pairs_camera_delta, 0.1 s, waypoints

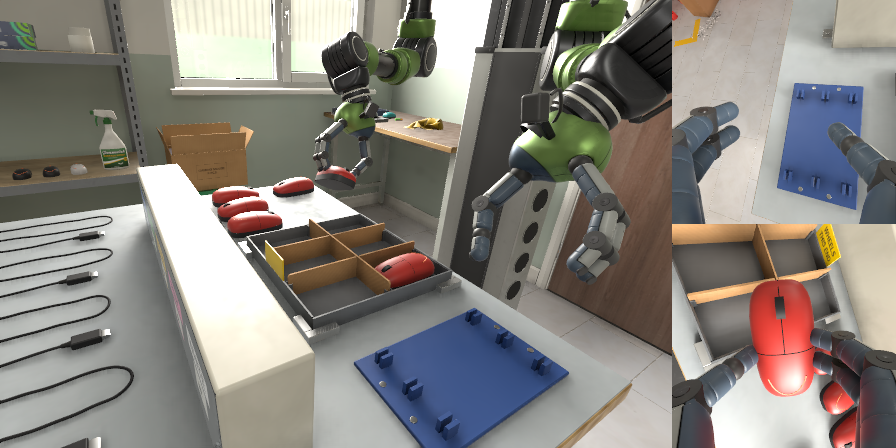R 4 -109 729, -33 93 -16, -83 -36 -41, 44, tips 0 -30 144, 12 30 146, -12 31 146. L 185 28 346, -37 91 -20, -59 -7 81, 79, tips 0 49 146, 12 -48 146, -12 -48 147. Camera 333, 4 -91 -41

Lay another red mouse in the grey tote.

R: position x=+24 y=+18 z=-35 rotation rx=-4.8 ry=+30.0 rz=-8.1 grip=-13 thumb thumb_x=+0 thumb_y=+29 thumb_z=-11 index index_x=+0 index_y=-23 index_z=-7 middle middle_x=+0 middle_y=-24 middle_z=-7 | L: position x=+0 y=+0 z=+0 grip=+1 thumb thumb_x=+0 thumb_y=+0 thumb_z=+0 index index_x=+0 index_y=-1 index_z=+0 middle middle_x=+0 middle_y=+0 middle_z=+0
